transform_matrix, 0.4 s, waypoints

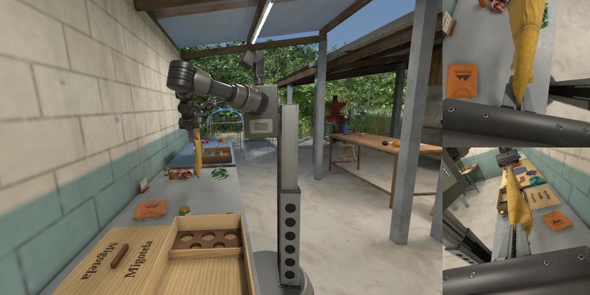R 506 -283 497, -15 92 -36, 99 16 0, 4. L 439 126 444, 8 -54 -84, -99 -14 0, 3. Base. Camera 69 1284 602, 17 -97 -19, -99 -16 -5
right matrix: -0.054 0.987 -0.149 0.506 0.352 0.158 0.922 -0.283 0.934 -0.003 -0.356 0.497; gripper: 0.004
left matrix: 0.112 -0.990 0.080 0.439 -0.828 -0.138 -0.543 0.126 0.549 -0.005 -0.836 0.444; gripper: 0.003
base: 0.000 0.000 0.000

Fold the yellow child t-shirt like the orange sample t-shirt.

right matrix: -0.050 0.987 -0.150 0.506 0.341 0.158 0.927 -0.294 0.939 -0.005 -0.344 0.475; gripper: 0.000
left matrix: 0.131 -0.988 0.080 0.439 -0.854 -0.153 -0.497 0.138 0.503 -0.003 -0.864 0.480; gripper: 0.000
